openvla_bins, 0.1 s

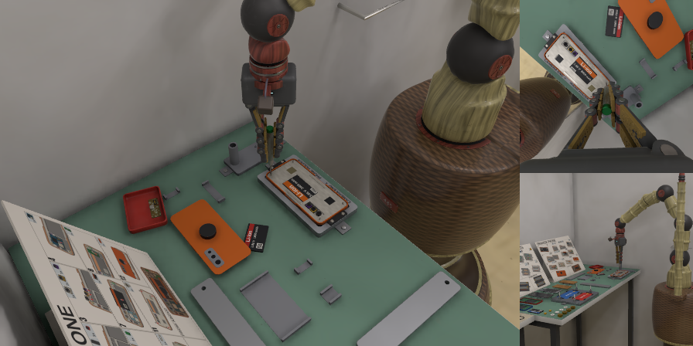R 21 -49 909, 3 70 72, -100 0 5, 10. Base. Camera 1567, -4 -69 -72

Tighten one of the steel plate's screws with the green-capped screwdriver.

128 128 128 130 158 160 0 128 128 128
